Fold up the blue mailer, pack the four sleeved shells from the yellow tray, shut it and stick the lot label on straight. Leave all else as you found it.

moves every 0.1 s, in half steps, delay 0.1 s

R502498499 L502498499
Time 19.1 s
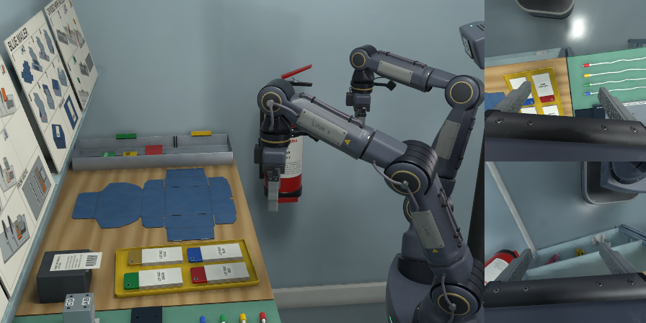C522 R591659714500600500490500400110e653615669 L518649571500600500490500400110e586621548

R502494499 L502494499
R502484499e500486500 L502486499e500486500
R503472500e502470499 L502470499e502470499
R503458500e502458499 L504456499e502456499
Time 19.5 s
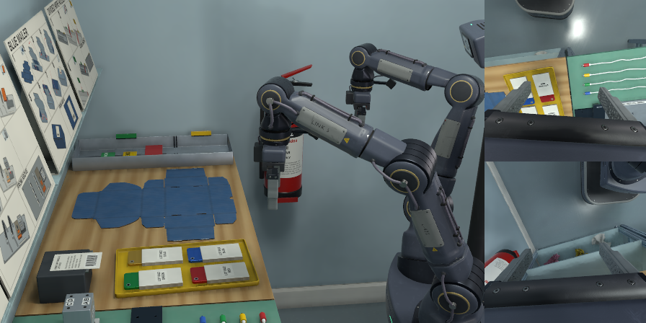C522 R590657714500600500490500400110e653614670 L518647571500600500490500400110e586620549

R502446499e498456501 L502446499e497456502
R502442499e498456501 L502444499e495456504
R502450499e498456501 L502450499e497458502
R502456499e500458500 L503456500e500458500
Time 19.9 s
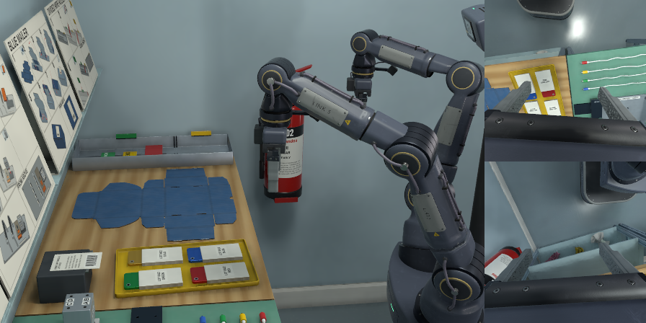C522 R591647715500600500490500400110e653605670 L518636571500600500490500400110e586611549

R502456499e500456500 L503456500e500456500
R502458499e500456500 L502456499e500456500
R502454499e500456500 L502454499e500456500
R504456499e500456500 L502456499e500456500
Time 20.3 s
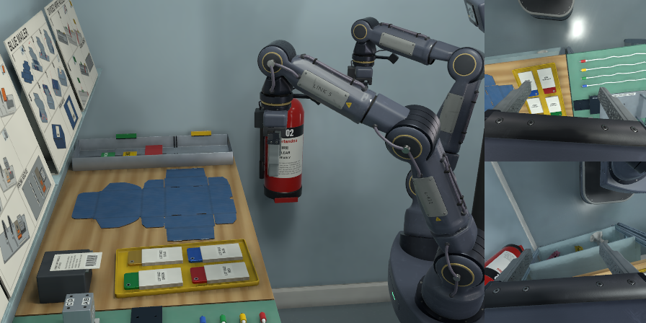C522 R590638714500600500490500400110e653596670 L518627571500600500490500400110e586603549

R503454500e500456500 L502456499e500456500
R502458499e500456500 L502458499e502456499
R502458499e500456500 L502458499e502456499
R502464499e502456499 L503464498e505454496
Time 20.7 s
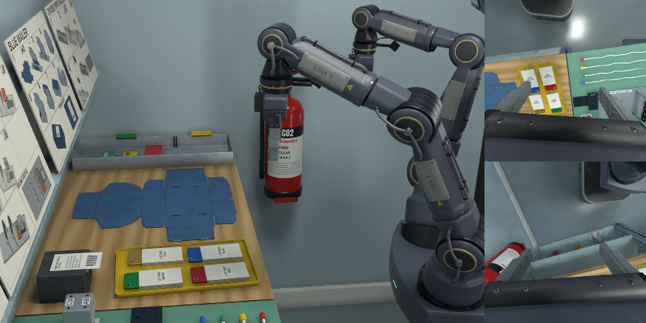C522 R590629714500600500490500400110e653587670 L518618571500600500490500400110e586593549

R502478499e502468499 L504478499e506466495
L503490500
hold
L502498499
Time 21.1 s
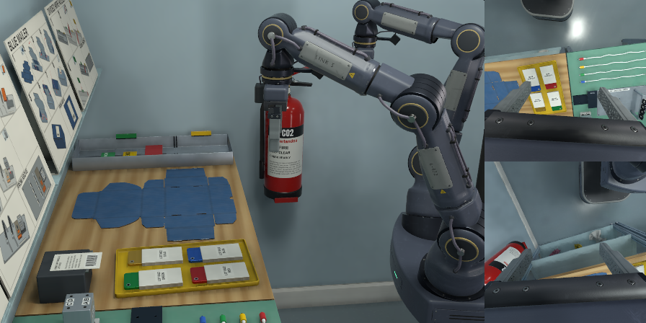C522 R590625714500600500490500400110e653580670 L518615571500600500490500400110e587586548

R504496499
hold
R494502495500496500460 L502504503500504500460
R471516482500488500460 L498522514500512500460
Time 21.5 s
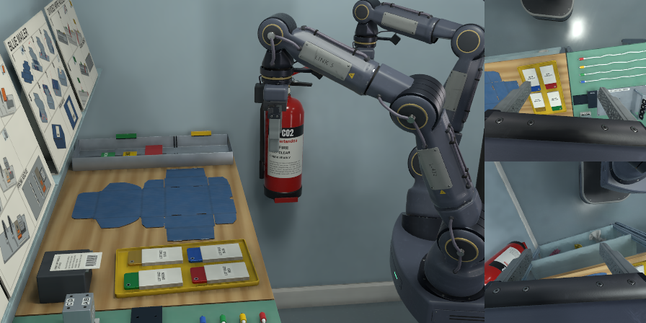C522 R591625714500600500490500400110e653581669 L518615571500600500490500401110e586587548

R448528472500482500460 L492540526500520500460
R435536465500476500460 L489550531500526500500
R428540462500474500460 L490552533501528502460
R421544457501470502460 L491554535501530502460
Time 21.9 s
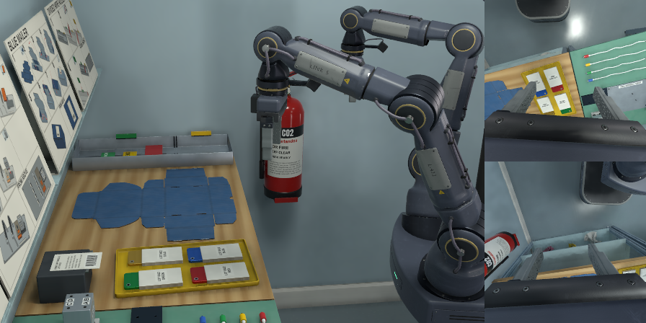C522 R579631709501600500504500400070e650581674 L516623576500600500475500403086e586587549

R416548454500468503460 L491556537500530500460
R411550450498468501460 L489558539500530500460
R412550452500468500460 L488558537500530500466
R413548453501468502471 L491556535500530500500
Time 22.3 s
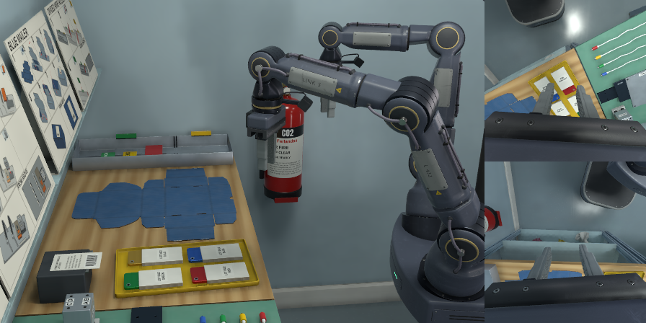C522 R559643698501600500529500404030e636583687 L513637585500600500453500412022e583589550

R412548452500466503500 L491556535500530500500
R412548452498468501500 L490556536501530502500
R411550450498468501500 L489558539501530502500
R413548453501468502500 L490556536500530500500
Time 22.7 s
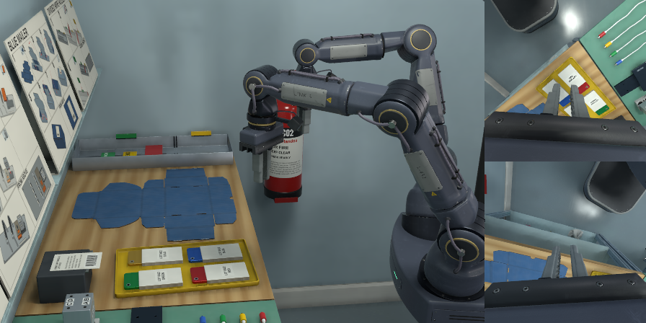C522 R541653689501600500550499414016e618588696 L511649593500600500435500424016e578591553

R416548454501468502500 L490556536500530500500
R417546455500470503500 L490556536500530500500
R428540460498472501500 L490554533500528500500
R445530469500478500500 L494544528503524500500
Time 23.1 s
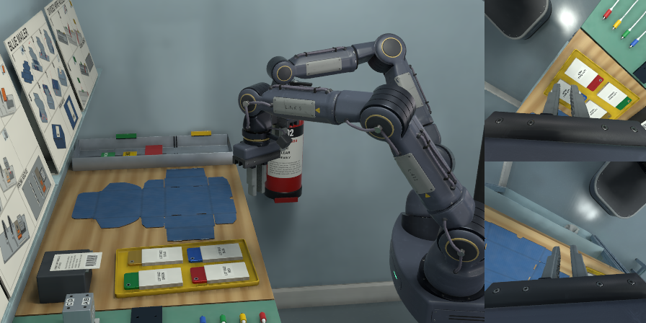C522 R525662681500600500566500425016e603594698 L509659600500600499422500438016e574594555

R456524476501484502500e446532502 L494534522503518500500
R460522478501486502500 L495530519501516502500
R468518482498488501500 L495524516500514500500
R483510488 L500514510
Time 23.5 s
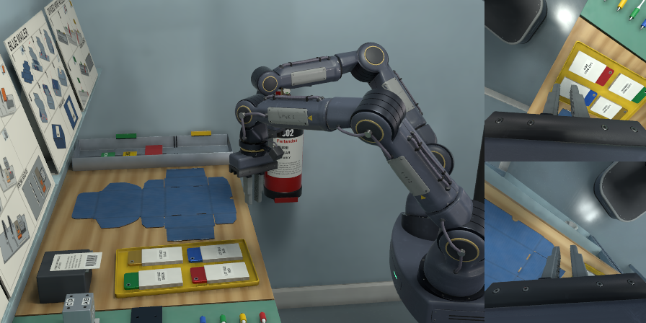C522 R516668676501600500575500434016e591600698 L507667604500600500414500449016e570597558

hold
R502496499501500502500
L502498499
hold
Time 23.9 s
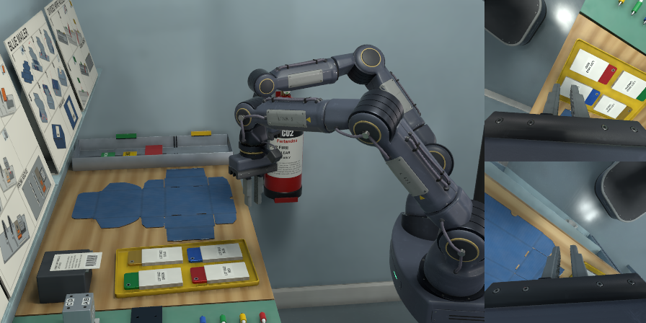C522 R514668675500600500576500435016e589602697 L507668605500600500413501451016e569597559

hold
hold
R504498499 L503498498
R504496499 L503496498
hold
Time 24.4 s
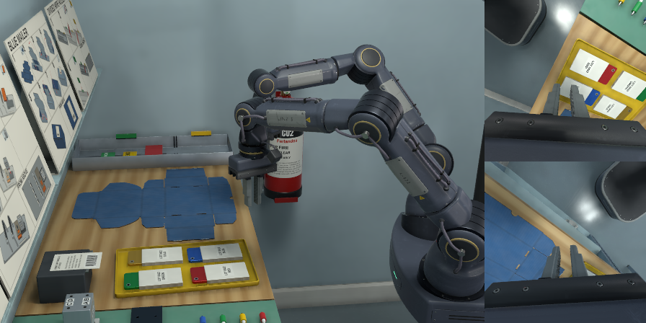C522 R514668675500600500576500435016e589602697 L507668605500600500413501451016e569597559

hold
hold
B501499500
B503494502
L502500499 B508486505
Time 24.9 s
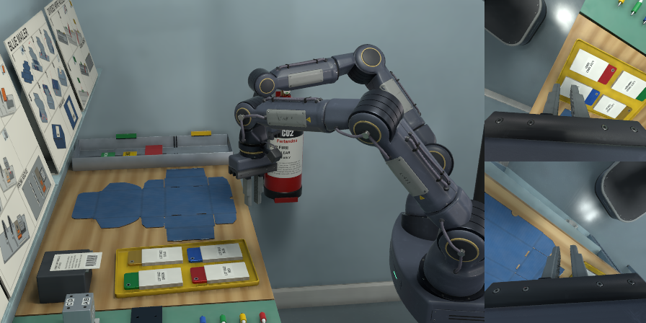C522 R514668675500600500576500435016e589602698 L507668605500600500413501450016e569597559

B513477508
B518470511
B522462514
B526455516
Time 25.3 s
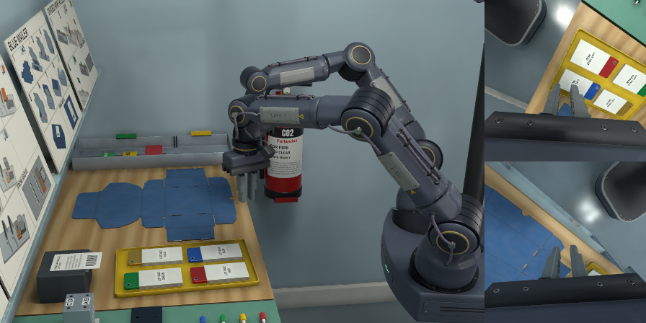C522 R507668682500600500578500437016e583602705 L502668612500600500414501448016e566598566

B530449518
R502500503 B533445519
B536440521
B537438522
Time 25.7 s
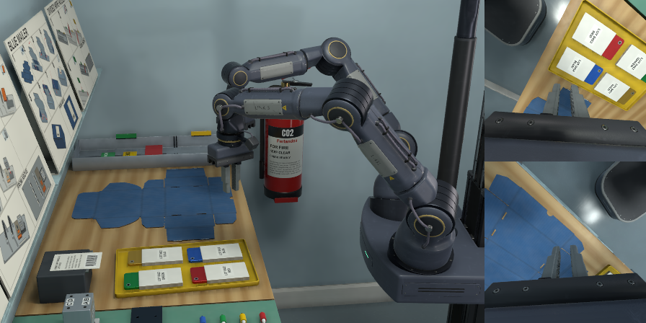C522 R491668699500600500581500442016e564602728 L490668629500600500418501443016e555597588

L503498500 B537438522
B537438522
B537437522
B535441521
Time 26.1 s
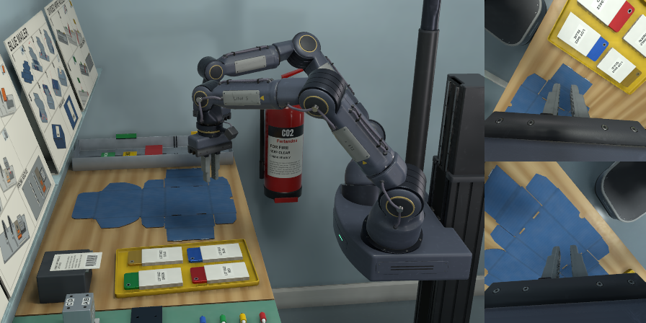C522 R475668714500600500584500446016e548602745 L477668644500600500421501439016e547597604

B533445520
B531448519
B527454516
B523461513
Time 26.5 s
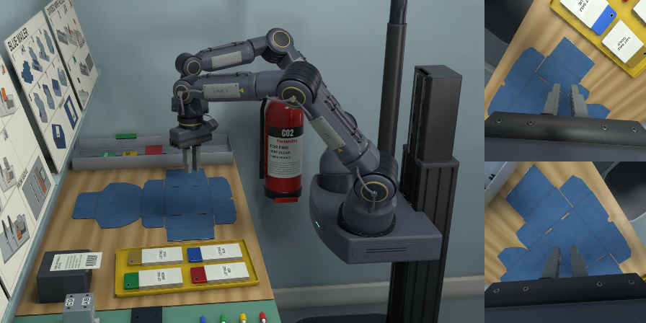C522 R458668729500600500587500451016e529602763 L464668659501600500424501434016e536597623

B519468511
B514476509
B509484506
hold
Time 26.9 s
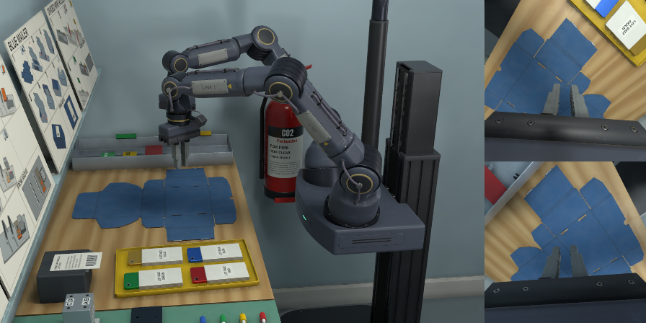C522 R448668736500600500589500454016e517601774 L457668666501600500426501432016e528597634

hold
hold
R486518511500484500500 L488518491500516500500
R471540525500470500500 L475540484500532500500
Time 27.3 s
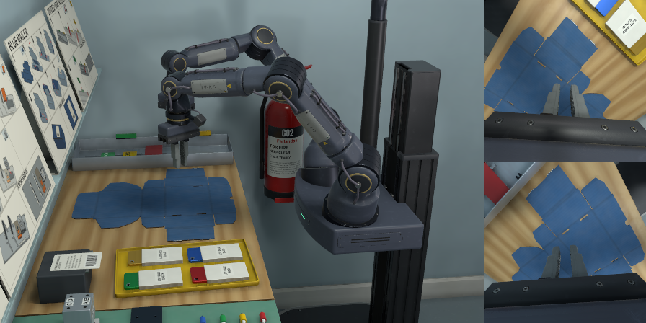C522 R448668736500600500589500455016e515601775 L456668666500600500426500433016e528597635

R463554531500462500500 L467552477500540500500
R465548527500462500500 L472546476500538500500
R466548529500462500500 L472546476500538500500
R467548526501462502500 L473546478501538502500
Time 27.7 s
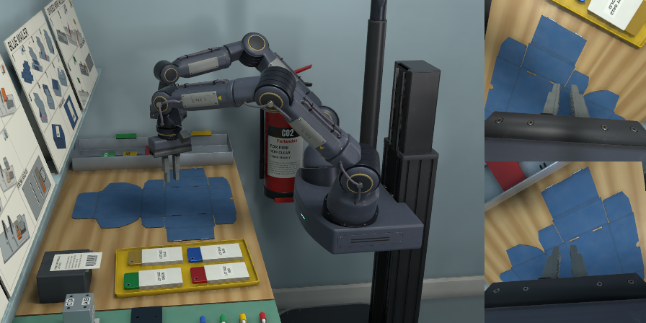C522 R440679742501600500598499480016e510608777 L450678662501600500411501455016e522603634

R466550529501462502500 L470550478501540502500
R465548527501462502500 L470548478500540503500
R465554527500462500500 L470554478498538501500
R467562526500464500500 L470560478500536500500
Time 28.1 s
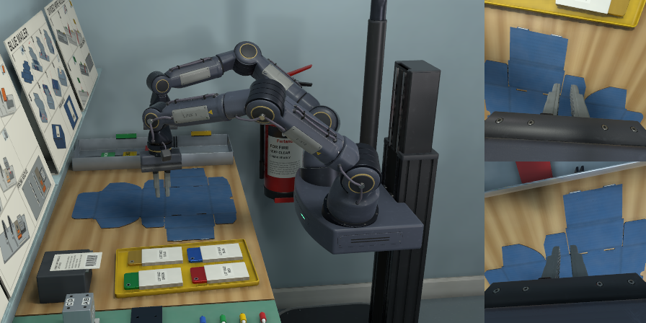C522 R432689748500600500600500507016e504615779 L443688658500600500402500482016e516610632

R471572518498476501500 L474572482500528500500
R479574509500488503500 L481574489501516502500
R490562500 L489564496
R496546498e486530501 L493552498
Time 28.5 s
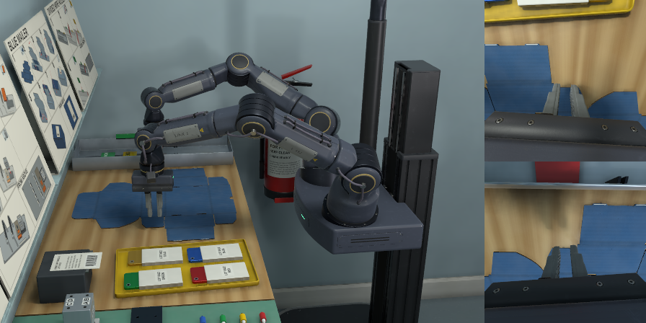C522 R427704751500600500598500522016e498625779 L438703655500600500400500499016e510619631

R500532497e488524501 L498538501498500501500
R503528498500500500500 L501528502
R502526496 L502526503
R502522496 L501524502
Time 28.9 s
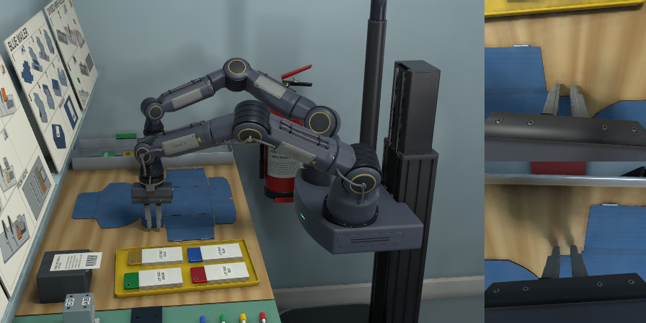C522 R426711751500600500598500522016e496630780 L437711655500600500400500499016e507624631

R502514499
L503504500
hold
hold
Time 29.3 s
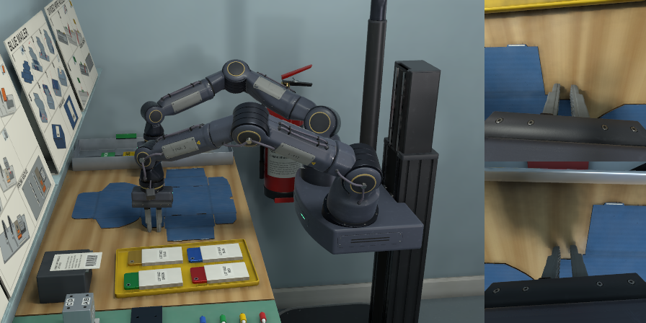C522 R426714750500600500598500522016e496631779 L437714655500600500400500499016e506625631

hold
hold
R502502499 L502502499
R502504499 L502504499
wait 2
R502502496 L501502504
R503498490 L500500510
R503498485 L499500516
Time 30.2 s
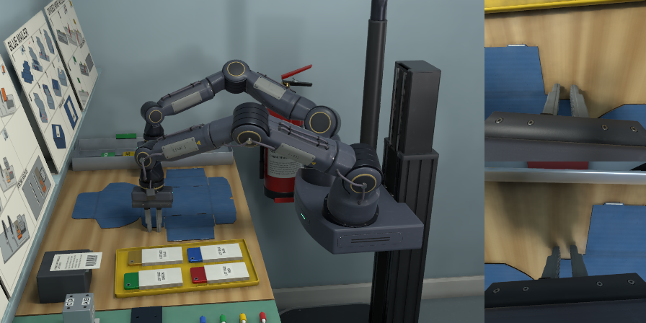C522 R426714750500600500598500522016e495631779 L437714655500600500400500499016e506625631

R502498483500500503500 L501500514
R501498489499500511500 L502498509500500510500
R501496489496500521500 L502496509499502521500
R503496490495498526500 L502496509498502527500
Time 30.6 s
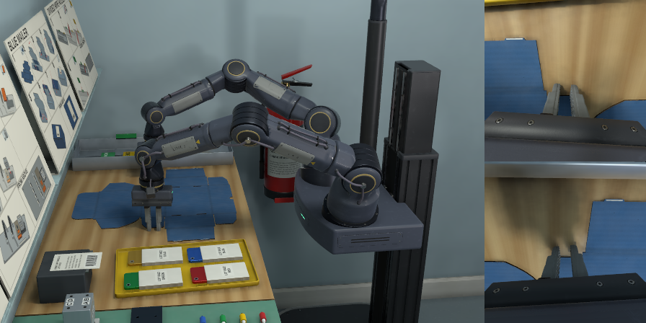C522 R426714749495600501598505521016e498628780 L437713657496600499400496498017e508622632

R503496490495500526500 L501496507500498526500
R503496490495510516500 L503498508503490518500
R504498489492522506500 L503500508506480508500
R505500491493526501500 L503500508507474502500
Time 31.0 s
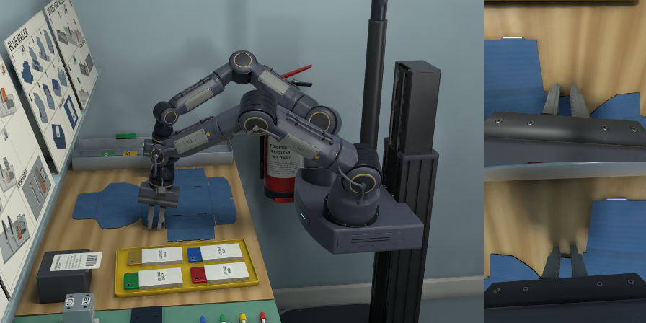C522 R427713749481598499596519519015e501624783 L437713657481598497402481496016e511617632

R507498492492526499500 L505498509508472501500
R504490489483516498500 L503490510514482502500
R502480486478508497500 L500480513522492503500
R502468480473502498500 L499470518526500505500
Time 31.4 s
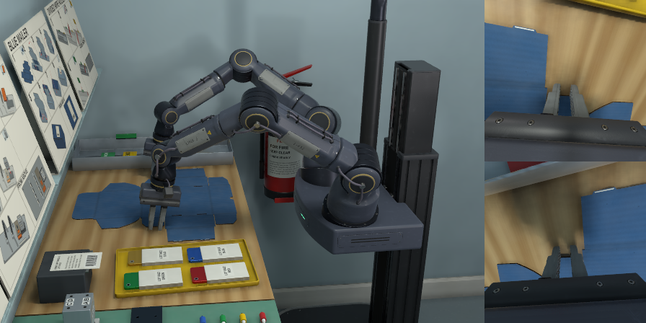C522 R427712749481598495598519500015e503623785 L437712657481598500404482478016e512615630

R505464474473500498500 L498464524528500504500
R504466466472498496500e508516527 L499464531528500504500
R505470461475498497500e503518520 L498468537528500504500
R508476448480498498500 L498474552
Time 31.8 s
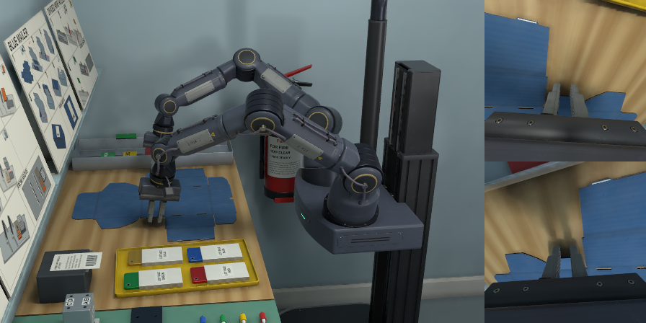C522 R427706747483597481598517497015e505624789 L437706659479597515405483475016e514615624

R511480439 L495480559508502501500
R511484439499494493500 L495484559502506493500
R509490443503488488500 L496490554500512487500
R505504445503486485500 L495504552501514484500
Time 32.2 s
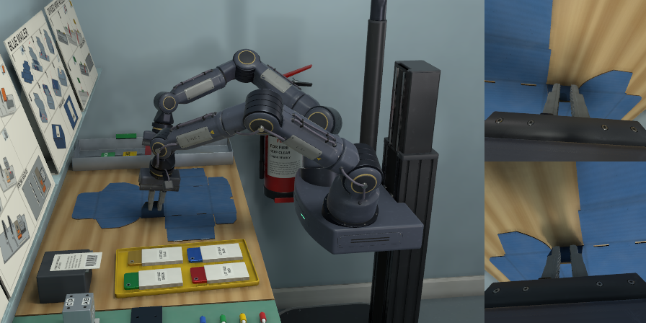C522 R429702736486595473599514498016e503624787 L436702670481595523404486476016e513615626

R507512447502486486500 L495514552502514486500
R508524448502486486500 L495526549503512488500
R507534457501488489500 L496534541501512489500
R505538468502494493500 L498538530
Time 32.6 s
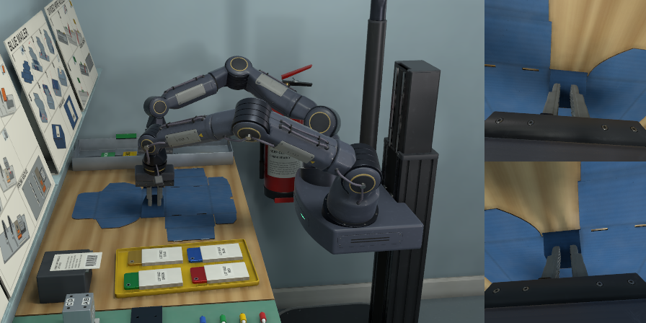C522 R429705725499597474600503509016e496629779 L434704681493597525401497485016e506624634

R504536479500498497500 L499536518
R503524490 L502524509500500500500
hold
R502484506 L502484493
